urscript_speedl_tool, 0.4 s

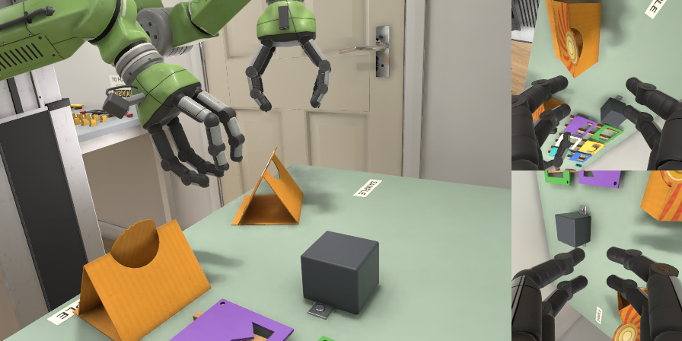R -66 166 521, 54 80 -26, -70 60 38, 23, tips 18 -20 146, 18 19 146, -18 19 146, -18 -19 146. L 44 118 673, -3 97 -24, 99 0 -14, 64, tips 18 40 147, 18 -40 147, -18 -40 146, -18 40 146. Base. Camera 1114, -3 32 95, 100 9 0

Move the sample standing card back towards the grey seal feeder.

speedl(in_tool([0.077, -0.054, 0.034, -0.68, 0.12, 0.15]), a=5) # right
rq_move(202) # right
set_thumb([0.000, -0.004, 0.003]) # right
set_index([0.000, 0.005, 0.003]) # right
set_middle([0.000, 0.006, 0.001]) # right
set_ring([0.000, -0.005, 0.003]) # right
speedl(in_tool([0.000, 0.001, 0.000, 0.00, 0.00, 0.00]), a=5) # left
rq_move(126) # left
set_thumb([0.000, 0.000, 0.000]) # left
set_index([0.000, 0.000, 0.000]) # left
set_middle([0.000, 0.000, 0.000]) # left
set_ring([0.000, 0.000, 0.000]) # left
set_base([0.000, 0.000, 0.000])
